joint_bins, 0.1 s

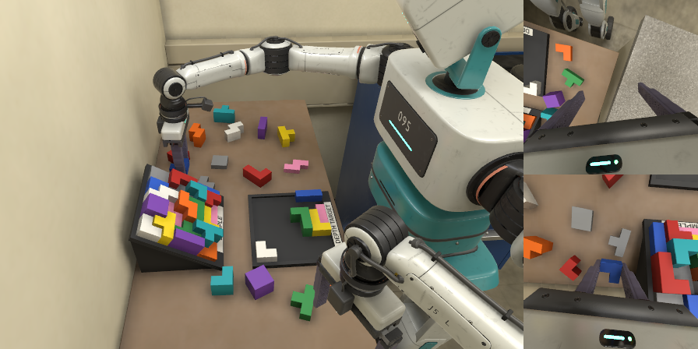R joints 84 34 -82 60 83 -91 36, 597 -287 63, 1 0 -100, 18 98 0, 46. L joints 96 72 -85 131 99 -97 80, 329 282 138, 0 0 -100, -34 94 0, 128. Torso joints 380. Base. Camera 526 560 778, -13 -73 -67, -99 17 1

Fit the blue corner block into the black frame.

126 135 129 143 128 127 110 76 128 128 128 128 128 128 128 255 128 128 128 128
